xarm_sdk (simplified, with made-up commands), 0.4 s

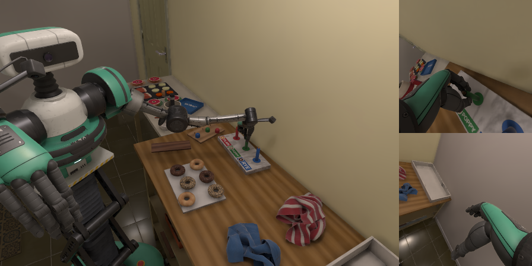R 447 -262 537, 0 0 -100, 100 0 0, 96, tips 15 -12 123, 21 106 124, 4 106 125, -13 107 122, -28 104 102. L 429 687 94, -1 1 -100, 48 -88 -2, 11, tips 15 -34 125, 24 -60 126, 7 -60 126, -10 -40 66, -22 -39 59. Base. Camera 785 -367 841, -44 71 -55, 85 53 0
right.set_servo_cartesian([447.5, -262.0, 537.2, 179.8, 0.0, 90.0])
right.set_gripper_position(850)
right.move_thumb(14.9, -12.0, 123.1)
right.move_index(21.1, 105.6, 124.2)
right.move_middle(3.9, 106.3, 125.3)
right.move_ring(-12.6, 106.7, 121.6)
right.move_little(-28.2, 104.4, 102.2)
left.set_servo_cartesian([429.3, 686.9, 94.2, -178.9, 0.1, 28.8])
left.set_gripper_position(97)
left.move_thumb(14.8, -33.8, 124.6)
left.move_index(23.8, -59.9, 126.2)
left.move_middle(6.5, -59.6, 125.5)
left.move_ring(-9.9, -40.5, 65.7)
left.move_little(-21.8, -39.1, 59.3)
base.move(0.0, 0.0, 0.0)

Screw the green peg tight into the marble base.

right.set_servo_cartesian([447.6, -262.3, 537.2, 179.8, 0.0, 90.0])
left.set_servo_cartesian([429.7, 686.8, 93.7, -178.9, 0.7, 3.7])
left.set_gripper_position(0)
left.move_thumb(16.8, -47.7, 119.7)
left.move_index(22.0, -51.6, 123.2)
left.move_middle(5.5, -53.4, 122.4)
left.move_ring(-9.9, -40.5, 62.7)
left.move_little(-20.6, -39.1, 56.3)
